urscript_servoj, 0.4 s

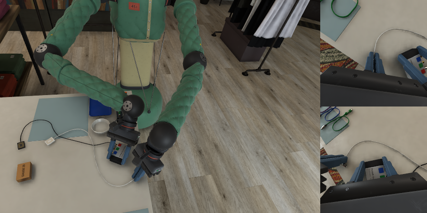R joints 70 26 -74 81 -150 85 -101, 1017 -143 22, 60 -30 -75, -45 -90 0, 50. L joints 72 3 -57 40 67 -73 -33, 1093 -72 15, 21 -38 -90, -88 -47 0, 4. Torso joints 582. Camera 1421 -114 726, -68 18 -71, 13 98 12
servoj([1.2198, 0.4576, -1.2924, 1.4142, -2.6259, 1.4779, -1.7664]) # right
rq_move(140) # right
servoj([1.2632, 0.0466, -0.9878, 0.7047, 1.1747, -1.2773, -0.5709]) # left
rq_move(246) # left
set_torso([0.582])

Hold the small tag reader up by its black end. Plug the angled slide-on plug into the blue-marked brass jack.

servoj([1.2471, 0.4964, -1.2699, 1.4729, -2.5878, 1.5091, -1.7680]) # right
rq_move(163) # right
servoj([1.2821, 0.0614, -0.9509, 0.7761, 1.1927, -1.3489, -0.4758]) # left
rq_move(255) # left
